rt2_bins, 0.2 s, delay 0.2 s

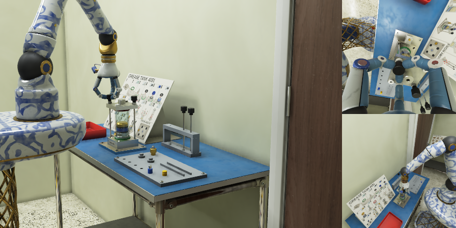R 401 187 192, -1 -1 -100, 98 -21 0, 19, tips 0 -17 131, 15 8 131, -15 10 132. Base. Camera -327 -1491 472, 51 84 -19, 85 -52 0

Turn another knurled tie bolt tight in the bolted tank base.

0 128 128 128 128 127 40 248 128 128 128 128 128 128 128 128 128 128 128 128
